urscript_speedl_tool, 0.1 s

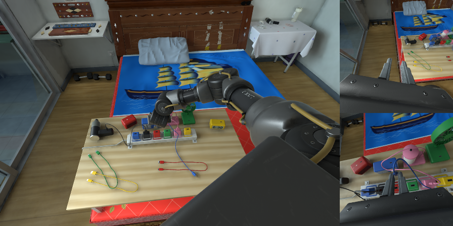R -62 698 577, -9 80 60, 99 1 14, 11. L -568 454 162, -2 62 78, 97 19 -13, 25. Base. Head -35 48. Camera 1601, 0 74 67, 100 0 0

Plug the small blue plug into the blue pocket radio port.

speedl(in_tool([-0.008, -0.020, 0.074, -0.01, 0.15, -0.03]), a=5) # right
rq_move(254) # right
speedl(in_tool([0.000, 0.000, 0.000, 0.00, 0.00, 0.00]), a=5) # left
rq_move(196) # left
set_base([0.000, 0.000, 0.00])
set_head([0.00, 0.00])
